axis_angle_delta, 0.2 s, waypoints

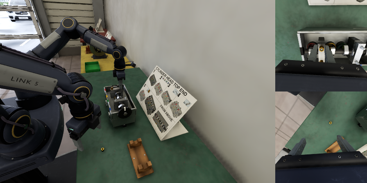R 292 -279 206, 0 0 -100, 76 65 0, 93. L 547 58 168, 0 0 -100, -23 -97 0, 21. Base. Camera 297 -611 629, 41 71 -58, 88 -47 5

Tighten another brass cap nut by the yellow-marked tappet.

right position: 0.0 0.0 0.0
left position: 0.0 -0.1 -0.1; rotation: 0.01 0.03 1.00 2.0; gripper: 2.7
base: 0.0 0.0 0.0
